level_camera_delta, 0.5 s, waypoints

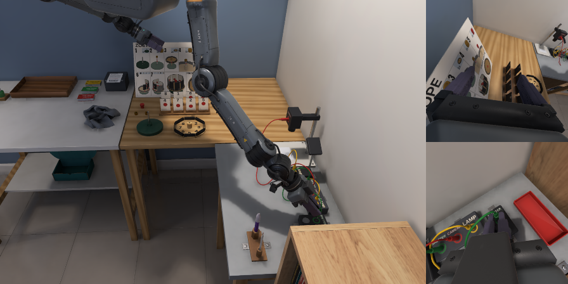R 363 819 678, 66 71 -25, -35 0 -94, 10. L -262 603 1572, 85 52 -3, 3 -10 -99, 94. Base. Camera 897, 1 62 79, 100 -2 0

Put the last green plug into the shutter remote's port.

R498519499500500500490 B500500500
